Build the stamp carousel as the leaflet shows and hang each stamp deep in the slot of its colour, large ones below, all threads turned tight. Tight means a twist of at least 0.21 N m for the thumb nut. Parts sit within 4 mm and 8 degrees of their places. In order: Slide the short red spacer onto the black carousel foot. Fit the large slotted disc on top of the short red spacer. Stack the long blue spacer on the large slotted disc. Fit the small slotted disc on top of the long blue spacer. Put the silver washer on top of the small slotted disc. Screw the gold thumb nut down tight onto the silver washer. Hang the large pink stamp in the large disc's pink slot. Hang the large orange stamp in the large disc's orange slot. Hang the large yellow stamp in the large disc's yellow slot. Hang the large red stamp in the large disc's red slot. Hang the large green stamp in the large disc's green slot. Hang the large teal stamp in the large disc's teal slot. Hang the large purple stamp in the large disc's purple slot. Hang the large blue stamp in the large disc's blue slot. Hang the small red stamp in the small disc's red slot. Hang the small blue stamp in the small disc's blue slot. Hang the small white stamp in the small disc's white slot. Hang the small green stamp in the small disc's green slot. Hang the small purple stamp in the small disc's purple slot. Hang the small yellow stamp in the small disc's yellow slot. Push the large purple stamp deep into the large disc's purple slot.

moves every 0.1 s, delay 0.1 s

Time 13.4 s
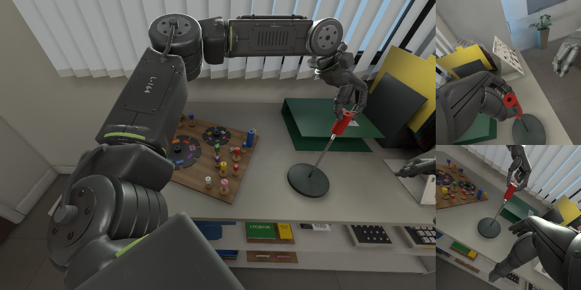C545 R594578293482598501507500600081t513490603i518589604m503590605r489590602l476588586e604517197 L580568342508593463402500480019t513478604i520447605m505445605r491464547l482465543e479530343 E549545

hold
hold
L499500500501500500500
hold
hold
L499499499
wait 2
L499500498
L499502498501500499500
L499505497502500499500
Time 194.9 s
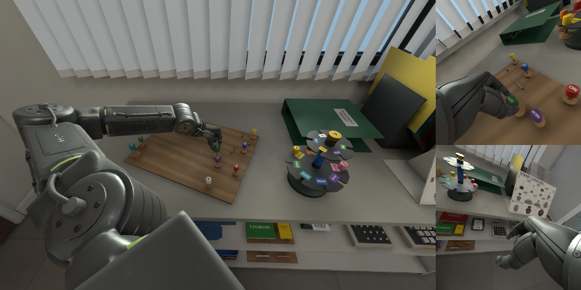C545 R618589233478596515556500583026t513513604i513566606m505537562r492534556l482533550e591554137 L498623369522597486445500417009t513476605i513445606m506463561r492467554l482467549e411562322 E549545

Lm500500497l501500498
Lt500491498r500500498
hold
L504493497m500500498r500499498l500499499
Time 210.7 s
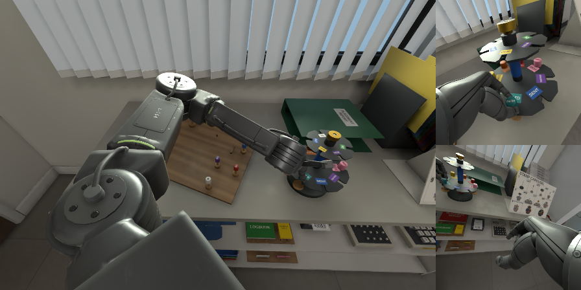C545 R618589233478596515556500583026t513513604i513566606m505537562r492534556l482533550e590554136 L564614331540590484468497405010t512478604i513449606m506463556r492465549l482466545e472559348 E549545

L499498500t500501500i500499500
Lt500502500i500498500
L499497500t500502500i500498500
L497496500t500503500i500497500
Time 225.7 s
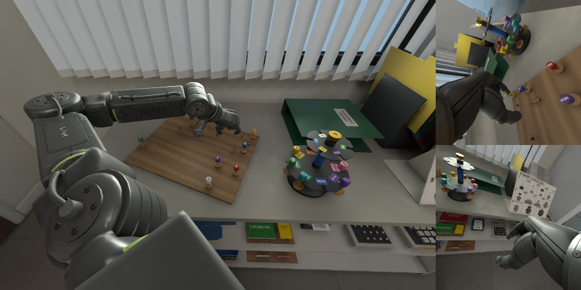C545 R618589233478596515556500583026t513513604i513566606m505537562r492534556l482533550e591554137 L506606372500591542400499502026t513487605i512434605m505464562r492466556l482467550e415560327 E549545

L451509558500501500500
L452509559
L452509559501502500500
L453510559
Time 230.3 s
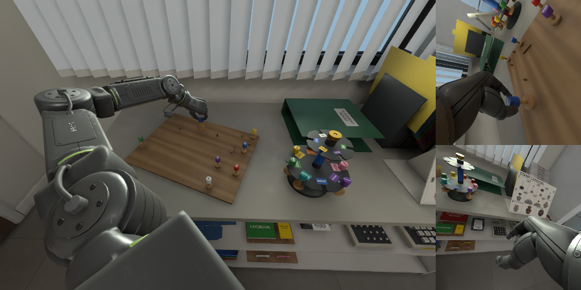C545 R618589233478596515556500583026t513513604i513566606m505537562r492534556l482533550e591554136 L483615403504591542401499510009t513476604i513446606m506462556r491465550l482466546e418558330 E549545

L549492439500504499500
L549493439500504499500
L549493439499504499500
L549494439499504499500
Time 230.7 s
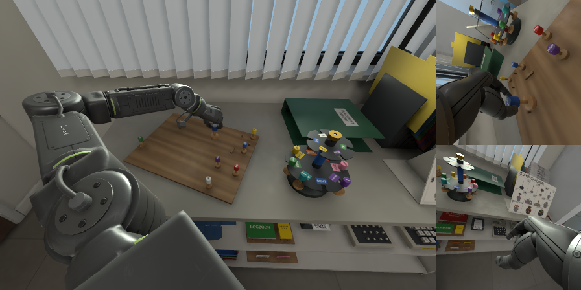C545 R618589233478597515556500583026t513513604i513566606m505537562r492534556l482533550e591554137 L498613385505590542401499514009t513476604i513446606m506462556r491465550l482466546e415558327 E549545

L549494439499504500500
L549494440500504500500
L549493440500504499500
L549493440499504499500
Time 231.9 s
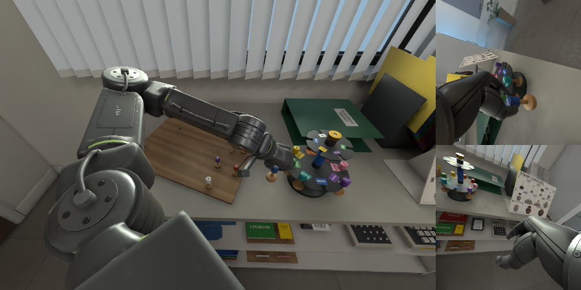C545 R618589233478597515556500583026t513513604i513566606m505537562r492534556l482533550e590554136 L544608331510590541403499525009t513476604i513446606m506462556r491465550l482466546e449553346 E549545

L560503456499504500500e584500503
L563507464e582503496
L558510476500503499500e567505493
L549512487500503499500e551507491
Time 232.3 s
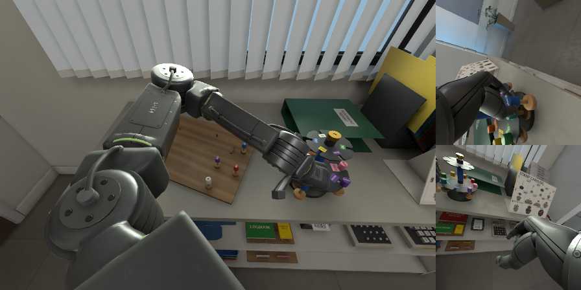C545 R618589233478597515556500583026t513513604i513566606m505537562r492534556l482533550e590554136 L562609317511591540404499529009t513476604i513446606m506462556r491465550l482466546e474553348 E549545

L534510496e532506493
L522507501
L511504502
hold
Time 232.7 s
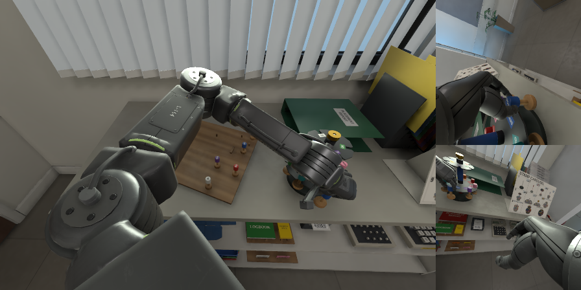C545 R618589233478596515556500583026t513513604i513566606m505537562r492534556l482533550e590554136 L575612313512591540405499531009t513476604i513446606m506462556r491465550l482466546e488555346 E549545

hold
hold
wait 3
L498500501
L498500502
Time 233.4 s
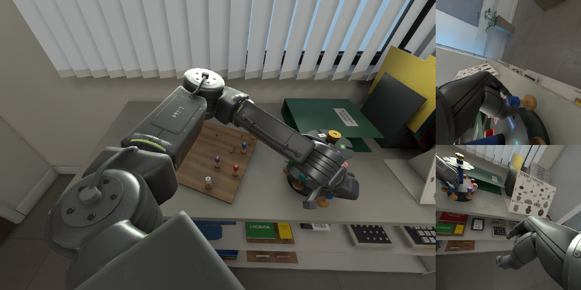C545 R618589233478596515556500583026t513513604i513566606m505537562r492534556l482533550e590554136 L577613314513591540405500531009t513476604i513446606m506462556r491465550l482466546e489555346 E549545

hold
hold
hold
hold
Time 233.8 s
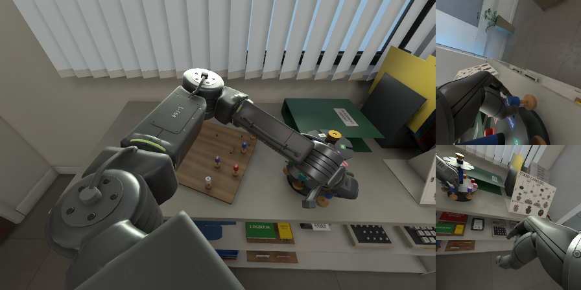C545 R618589233478596515556500583026t513513604i513566606m505537562r492534556l482533550e590554136 L577613314513591540405500531009t513476604i513446606m506462556r491465550l482466546e488555346 E549545

L498499508500500498500
L498498516499500497500
L499499522
L500499522
L500501517
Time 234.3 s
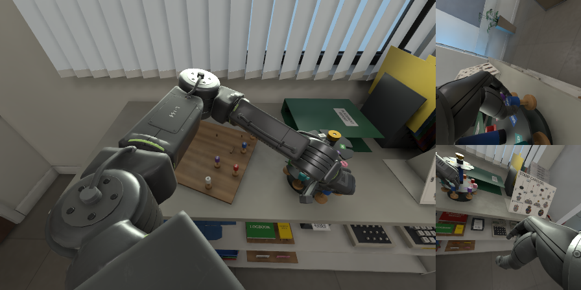C545 R618589233478596515556500583026t513513604i513566606m505537562r492534556l482533550e590554136 L577613318515591539405502532009t513476604i513446606m506462556r491465550l482466546e486556346 E549545

L500502512
hold
L499502503
hold
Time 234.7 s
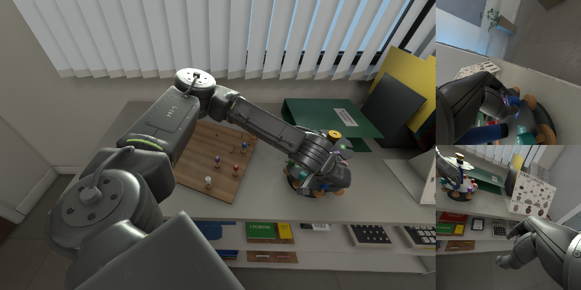C545 R618589233478596515556500583026t513513604i513566606m505537562r492534556l482533550e590554136 L577613322515591539405502532009t513476604i513446606m506462556r491465550l482466546e484556347 E549545

hold
hold
hold
Lt500497499i501504499
Lt499500500i500501500
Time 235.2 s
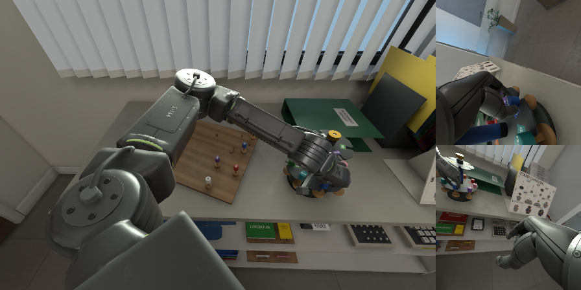C545 R618589233478596515556500583026t513513604i513566606m505537562r492534556l482533550e590554136 L577614323515591539405502532009t513476604i513446606m506462556r491465550l482466546e484556347 E549545

L499498500t500501500i500499500
Lt500501500i499498500
L499497500t501502500i500497500
L498496498t500503500i500497500
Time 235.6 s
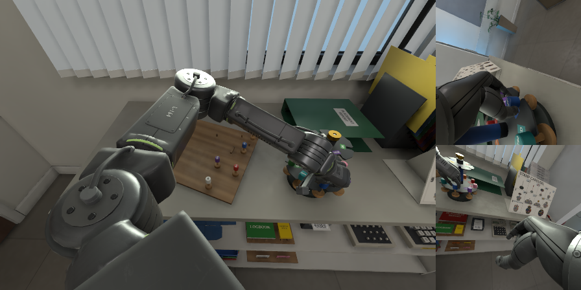C545 R618589233478596515556500583026t513513604i513566606m505537562r492534556l482533550e590554136 L577614323515591539405502532011t512477605i513444606m506462556r491465550l482466546e484556347 E549545

L495489490499500500500t500508500i500492500m500500502r500500502l500500501
L492480480498499501500t500506500r500501504l500500502
L485468470496499501500m500501505l500500502
L478462467493498502500e493478501
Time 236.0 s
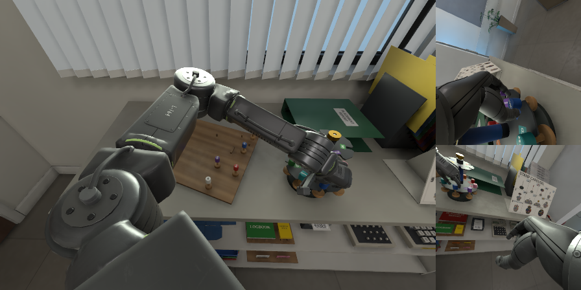C545 R618589233478596515556500583026t513513604i513566606m505537562r492534556l482533550e590553136 L576611320515591538405502531021t512483605i512438606m506463557r491466552l482466547e484555347 E549545

L463470482491497503500m500501504r500500502l500500501
L450484502490497504500l500500501
L441500522489497504500i500501500l500500501
L438510534489497504500
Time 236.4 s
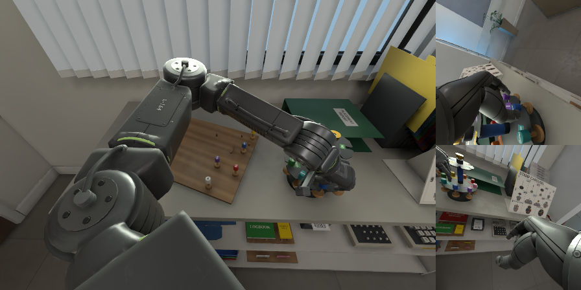C545 R618589233478596515556500583026t513513604i513566606m505537562r492534556l482533550e590554137 L567602314512594532404502529022t512485605i512436606m506464562r491466555l482466548e477550348 E549545

L438515540489497504500
L439518542489497504500l500500501
L440519542489497504500
L440520543489497504500
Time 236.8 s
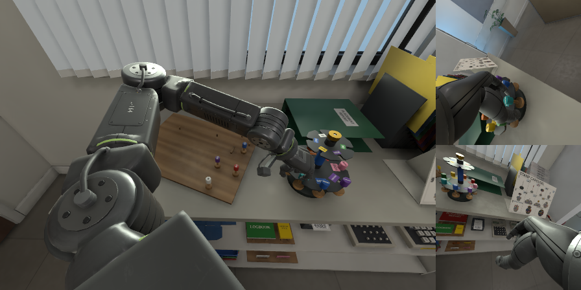C545 R618589233478596515556500583026t513513604i513566606m505537562r492534556l482533550e590554136 L549606324507597521403502526022t512485605i512437606m506464562r491466555l482466549e454552347 E549545

L440519543489496503500l501501500
L441519542490496503500
L446518538491497503500
L454516533492498503500
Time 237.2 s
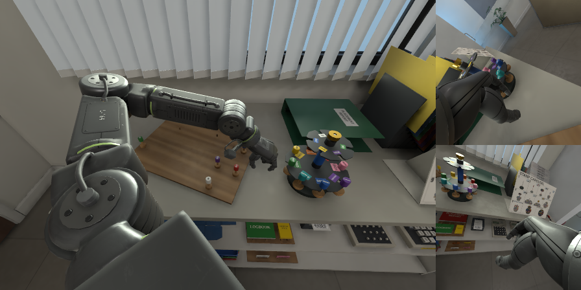C545 R618589233478596515556500583026t513513604i513566606m505537562r492534556l482533550e590554136 L530612337504599510402501522022t512485605i512437606m506464562r491466555l482467550e434556340 E549545

L464513525494498503500
L473511519495498502500
L482508512
L489506507
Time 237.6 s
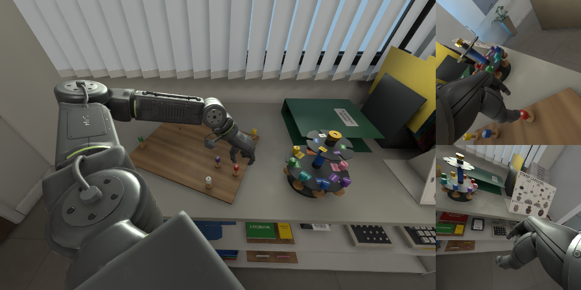C545 R618589233478596515556500583026t513513604i513566606m505537562r492534556l482533550e591554136 L518616346501600502402500520022t512485605i512437606m506464562r491466555l482467550e425557335 E549545

hold
hold
hold
L499500500
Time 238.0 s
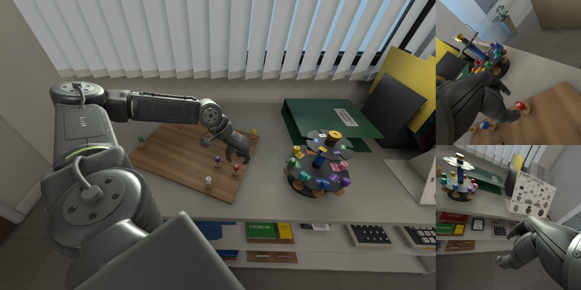C545 R618589233478596515556500583026t513513604i513566606m505537562r492534556l482533550e590554136 L515618348500600500402500519022t512485605i512437606m506464562r491466555l482467550e424557334 E549545

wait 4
L500499499
L500499498
hold
hold
hold
L500512499t500497500i500505500
L500522499t500495500i500507500
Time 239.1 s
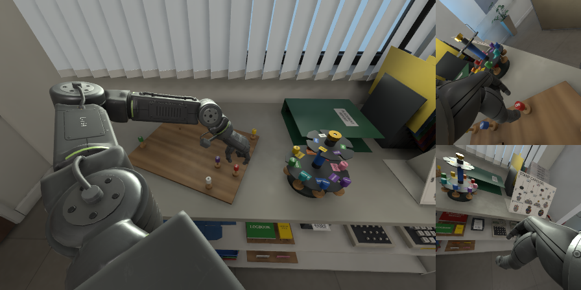C545 R618589233478596515556500583026t513513604i513566606m505537562r492534556l482533550e590554136 L515618347500600501402500519022t512485605i512437606m506464562r491466555l482467550e424557334 E549545

L499524499t500495500i500507500
L499517499t500495500i500507500
L499509499500500500500t500496500i501507500
Lt500495500i501508500
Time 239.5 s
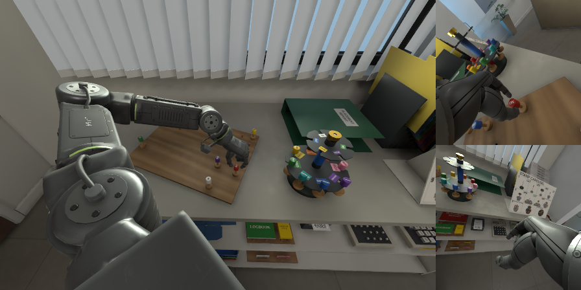C545 R618589233478596515556500583026t513513604i513566606m505537562r492534556l482533550e590554136 L515624347500600500402500519013t513480605i512444606m506464562r491466555l482467550e425557335 E549545

Lt500495500i501507500
Lt500495500i501506500
Lt500496499i501506498
Lt500495498i501509496m500500498r500500498l500500498
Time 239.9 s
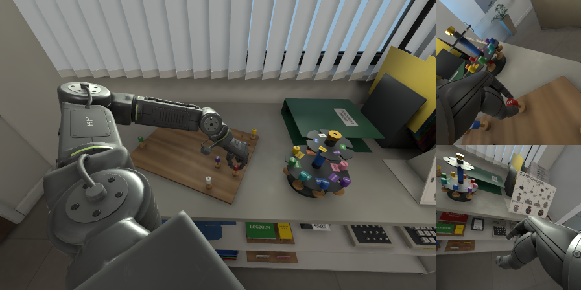C545 R618589233478596515556500583026t513513604i513566606m505537562r492534556l482533550e590554137 L515625347500600500402500519007t513476605i513450607m506464562r491466555l482467550e425558335 E549545

Lt501494498m500500497
Li501506498r500500497
Lm500500497l501500498
hold
